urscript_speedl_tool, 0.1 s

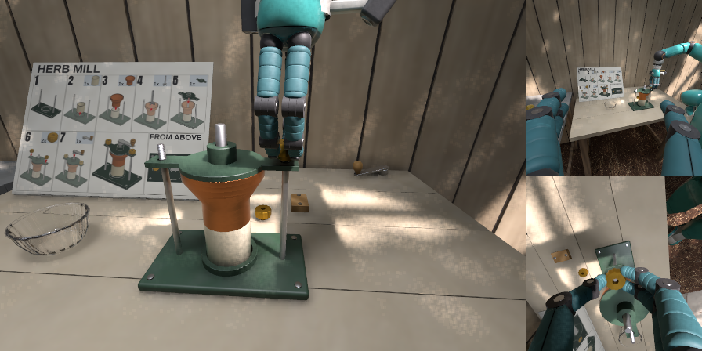R 26 62 244, 0 100 -1, -26 -1 -97, 17, tips 0 -18 145, 12 16 146, -12 17 146. L -456 -143 -161, 35 11 93, 94 0 -35, 126, tips 0 75 145, 12 -74 147, -12 -74 147. Base. Head -26 23. Camera 233, 0 39 92, 100 0 0

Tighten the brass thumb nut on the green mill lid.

speedl(in_tool([0.006, 0.001, 0.000, 0.01, 0.01, 2.21]), a=5) # right
rq_move(251) # right
set_thumb([0.000, 0.000, 0.000]) # right
set_index([0.000, 0.000, 0.000]) # right
set_middle([0.000, 0.000, 0.000]) # right
speedl(in_tool([0.000, 0.000, 0.000, 0.00, 0.00, 0.00]), a=5) # left
rq_move(0) # left
set_thumb([0.000, 0.000, 0.000]) # left
set_index([0.000, 0.000, 0.000]) # left
set_middle([0.000, 0.000, 0.000]) # left
set_base([0.000, 0.000, 0.00])
set_head([0.00, 0.00])
